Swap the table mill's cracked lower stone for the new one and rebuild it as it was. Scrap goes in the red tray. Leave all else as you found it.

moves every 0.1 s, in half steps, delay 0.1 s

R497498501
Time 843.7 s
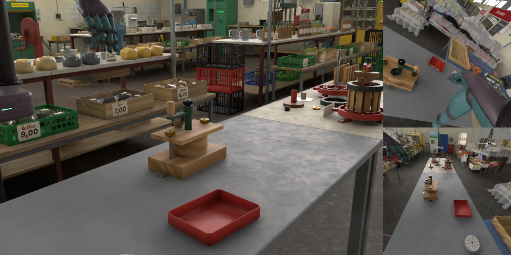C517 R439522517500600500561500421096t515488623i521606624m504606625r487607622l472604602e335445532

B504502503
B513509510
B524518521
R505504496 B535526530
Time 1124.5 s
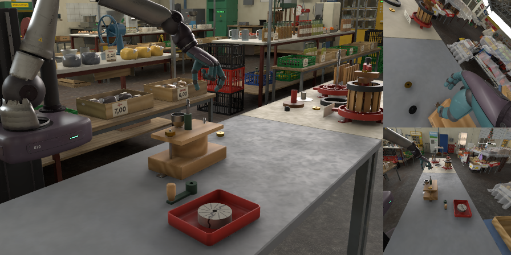C517 R511563574498600499600501491050t515514624i523579625m506579625r490540566l479539560e406475549

R542588578503386499500
R540600577504388500500
R539610572505394499500
R534616560507408500500
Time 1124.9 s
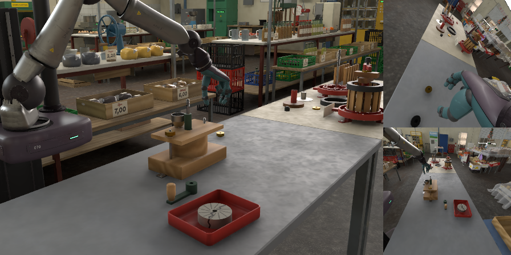C517 R519579588499600497581502558050t515514624i523579625m506579625r490540566l479539560e426483536

R525616545507430500500
R516604528504456500500
R506580513504478500500
R500550504
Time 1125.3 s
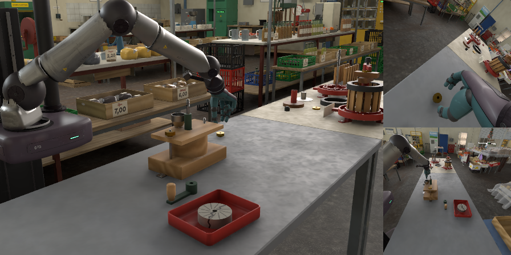C517 R523599596500600499552501586050t515514624i523579625m506579625r490540566l479539560e448504525

R498526499502498501500
hold
R498502499500500500500
hold
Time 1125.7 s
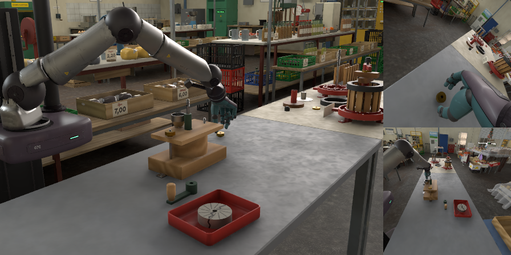C517 R524604597499600500550500587050t515514624i523579625m506579625r490540566l479539560e451509524

hold
R496506500t500503500i500499500m500499500
R496516500t501512499i500495499m500495499r500500498l500500498
R496524500t500504500i500498500m500498500r499500500l501500500
R496524500t501513498i500493499m500493499r500500498l500500498
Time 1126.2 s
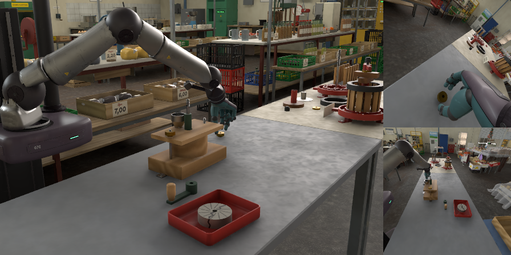C517 R523606597499600500550500587040t515521624i523576625m506576624r490540565l478539559e451510524

R496516500t500502500i500499500m500499500r500500501l500500501
Rt501511498i500494499m500494499r500501498l500500499
Rt499493501i500502501m500502501r500500501l500500501
Rr500500501
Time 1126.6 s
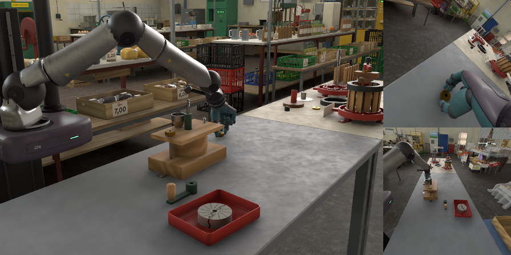C517 R523608597499600500550500587028t516528623i523572624m506572624r490541564l478539558e452512524

Rt499491502
Rt500503501i500495500m500496500
Rt500505500i500495500
Rt500506500i500495500m500495500l501500500
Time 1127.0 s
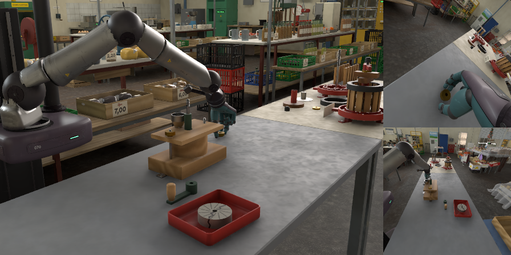C517 R523608597499600500550500587035t515522625i523572625m506572625r490540566l478539559e452512524

Rt500505500i500495500m500496500
Ri500495500m500495500
Rt500504500i500495500m500495500
Rt500501500i500499500m501500500
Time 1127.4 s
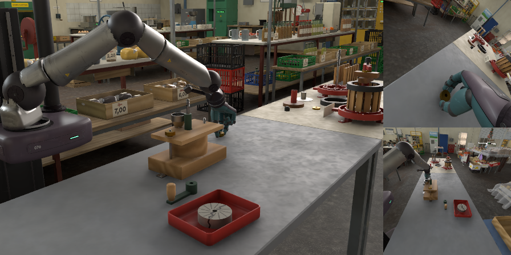C517 R523608597499600500550500587025t515527625i524566626m506567625r490540566l479539559e452512524

Rt501508498i500497499m500498499r500500499
Rt501515496i499494498m500495498r500500497l500500497
Rt502518494i499492497m499492497l501500497
R497496501t501516495r500500497
